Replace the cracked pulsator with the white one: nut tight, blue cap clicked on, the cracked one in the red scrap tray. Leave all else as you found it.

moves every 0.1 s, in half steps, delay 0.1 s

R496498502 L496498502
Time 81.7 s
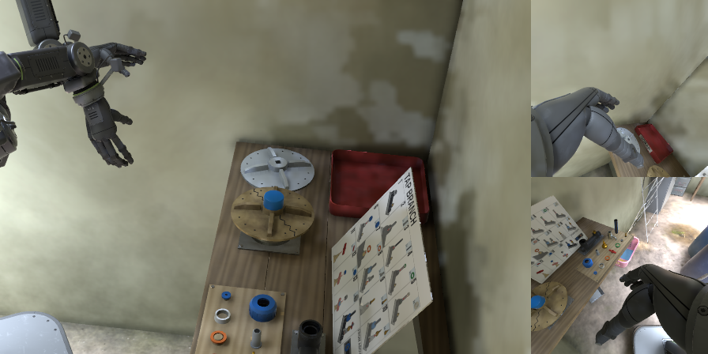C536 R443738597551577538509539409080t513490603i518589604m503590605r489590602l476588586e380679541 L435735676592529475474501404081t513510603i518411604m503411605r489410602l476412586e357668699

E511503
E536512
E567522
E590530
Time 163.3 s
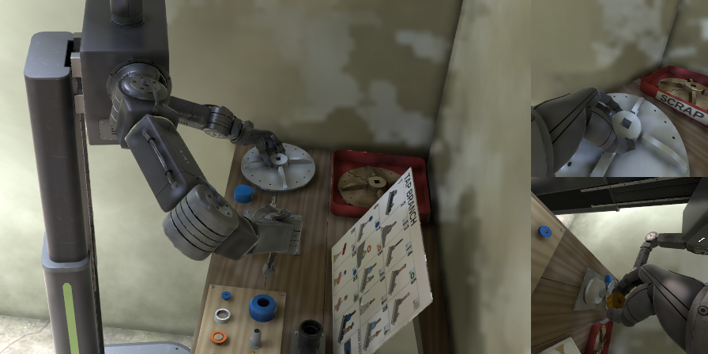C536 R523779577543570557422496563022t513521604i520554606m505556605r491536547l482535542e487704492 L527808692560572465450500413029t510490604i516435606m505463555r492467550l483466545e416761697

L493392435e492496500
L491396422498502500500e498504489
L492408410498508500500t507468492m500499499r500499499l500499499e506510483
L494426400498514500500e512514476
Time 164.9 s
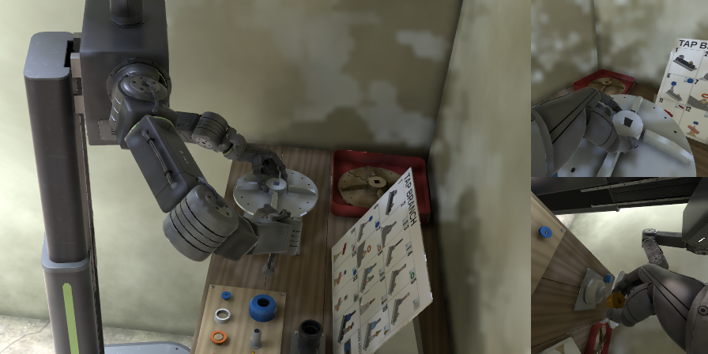C536 R523779577543570558422496563022t513521604i520554606m505556605r491536547l482535542e487704492 L523785628545572447424500435030t516491605i516435606m505462553r491464547l482465543e422769676

hold
hold
hold
hold
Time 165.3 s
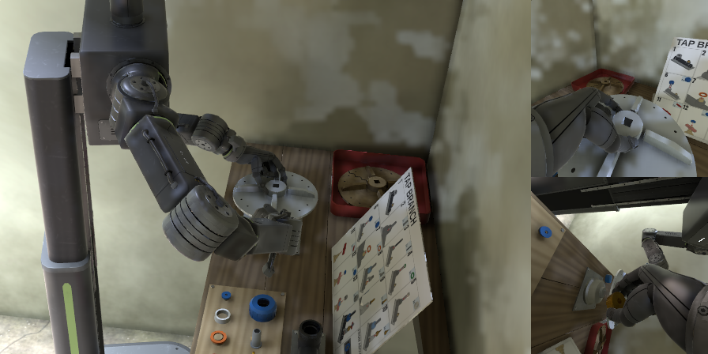C536 R523779577543570557422496563022t513521604i520554606m505556605r491536547l482535542e487704492 L523785628545571447424500435030t516491605i516435606m505462553r491464547l482465543e422769676

hold
L497502505502500500500
L496504507504500501500
L494506509503500503500
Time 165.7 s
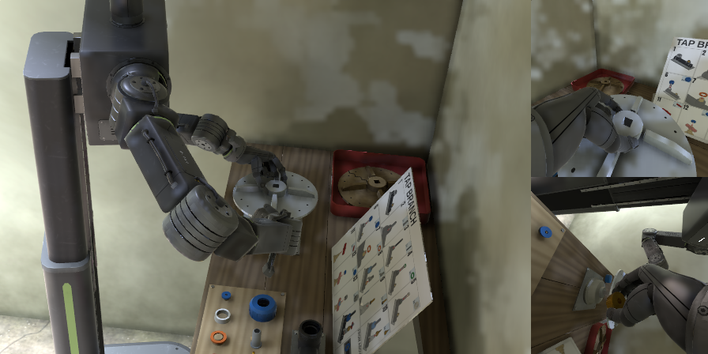C536 R523779577543570558422496563022t513521604i520554606m505556605r491536547l482535542e487704492 L523786628545572447424500435030t516491605i516435606m505462553r491464547l482465543e422769676

L494506507
L495508505
L497510503502502500500
L497512503
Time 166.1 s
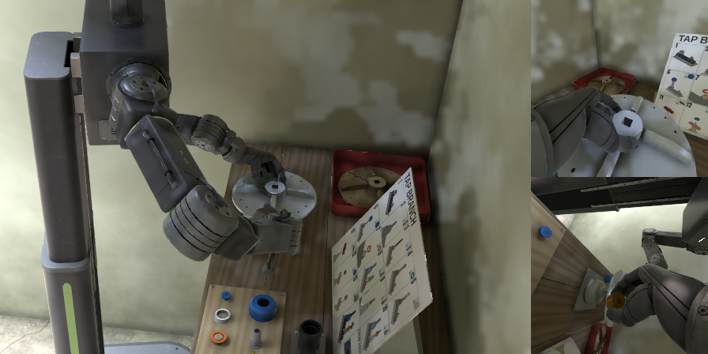C536 R523779577543570558422496563022t513521604i520554606m505556605r491536547l482535542e487704492 L523787629544573448424500436030t516491605i516435606m505462553r491464547l482465543e422769677

L498512501
L498514501500500500500
L498512501
L498512501
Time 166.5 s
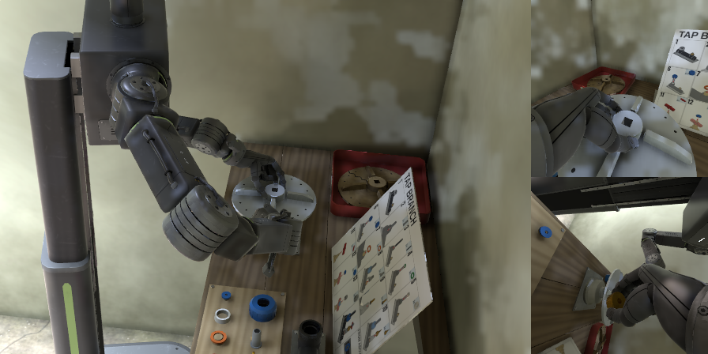C536 R523779577543570558422496563022t513521604i520554606m505556605r491536547l482535542e487704492 L523790629544574448423501436030t516491605i516435606m505462553r491464547l482465543e422769677

L498512501
L498514501
L495514503
L495512503
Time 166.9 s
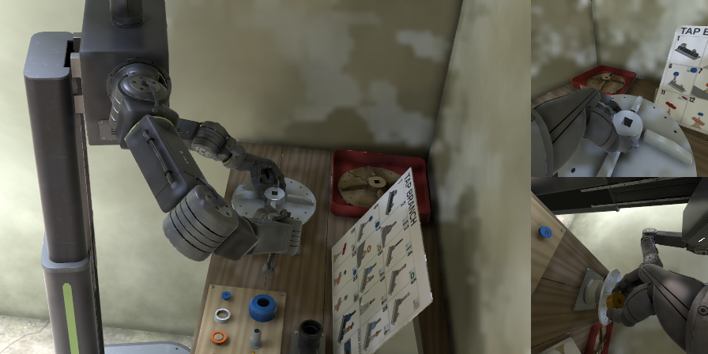C536 R523779577543570558422496563022t513521604i520554606m505556605r491536547l482535542e487704492 L523792629544574448423501436030t516491605i516435606m505462553r491464547l482465543e421768677

L496512501
L498512501
L498512501
L498512501
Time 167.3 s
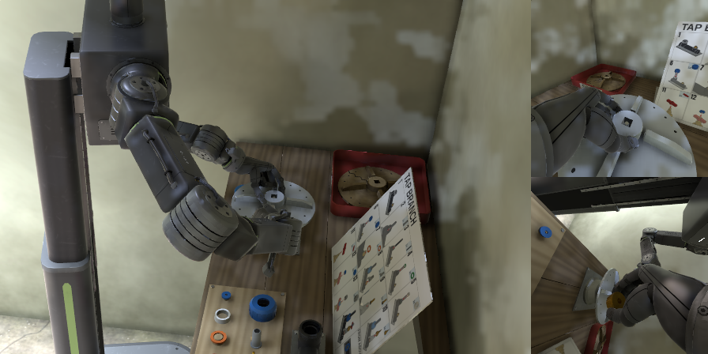C536 R523779577543570558422496563022t513521604i520554606m505556605r491536547l482535542e487704492 L523795629544574448423501436030t516491605i516435606m505462553r491464547l482465543e421768677

L498512501
L498514501
L497514503
L497512503
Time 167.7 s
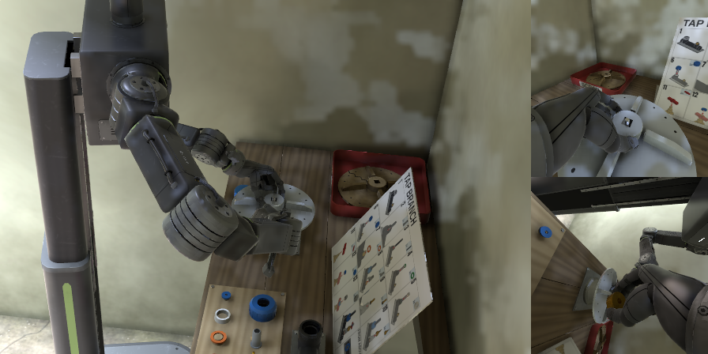C536 R523779577543570558422496563022t513521604i520554606m505556605r491536547l482535542e487704492 L523797629544574448423501436030t516491605i516435606m505462553r491464547l482465543e421768676

L498512501
L498512501e503500503
L498512501e503500503
L498512501e503500503
